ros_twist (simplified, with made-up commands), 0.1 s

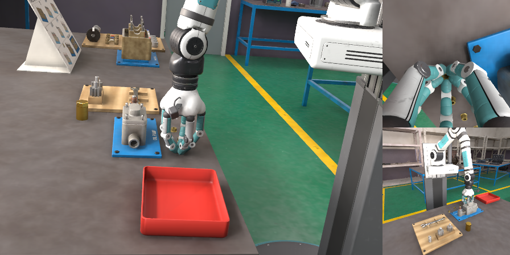R 435 198 15, 0 0 -100, 50 -86 0, 8, tips 0 -13 147, 11 -4 146, 7 9 146, -7 10 146, -13 -3 146. Camera 346 1198 441, 6 -94 -35, -99 -10 9

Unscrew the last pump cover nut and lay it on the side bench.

twist: {linear: {x: 0.000, y: 0.000, z: 0.000}, angular: {x: 0.00, y: 0.00, z: 0.00}}
gripper: {position: 0.000}
thumb: {thumb_x: 0.005, thumb_y: -0.050, thumb_z: 0.025}
index: {index_x: 0.055, index_y: -0.010, index_z: 0.030}
middle: {middle_x: 0.025, middle_y: 0.040, middle_z: 0.025}
ring: {ring_x: -0.025, ring_y: 0.050, ring_z: 0.030}
little: {little_x: -0.070, little_y: -0.005, little_z: 0.035}
